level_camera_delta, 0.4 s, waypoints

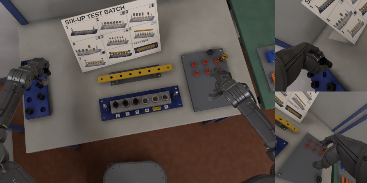R 318 987 296, 0 100 0, -6 0 100, 52, tips 13 7 105, 20 71 105, 6 72 105, -8 33 56, -18 32 50. L -421 1047 373, -1 100 0, -10 0 -99, 20, tips 13 -23 104, 20 -56 105, 5 -54 105, -8 -35 48, -18 -34 44. Base. Camera 1170, 0 97 25, 100 0 0

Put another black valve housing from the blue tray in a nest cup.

R500500500t500500500i500500500m500500500r500500500l500500500 L623491468500526499485t502486496i499508498m500506498r500499499l500499499 B500500500
